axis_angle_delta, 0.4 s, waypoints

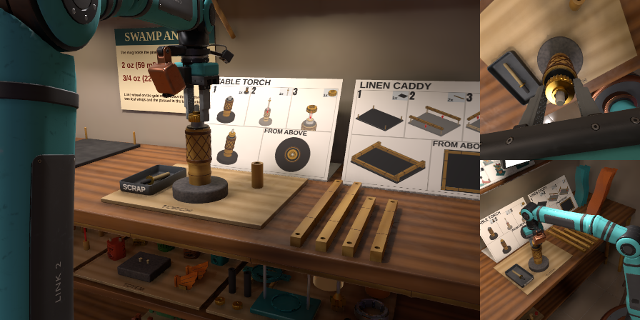R 737 -17 207, 0 0 -100, -57 -83 0, 41. Camera -226 -294 364, 95 18 -26, 18 -98 -2

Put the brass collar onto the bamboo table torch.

position: 0.0 -0.1 -0.2; rotation: 0.00 0.00 -1.00 55.8; gripper: 3.1
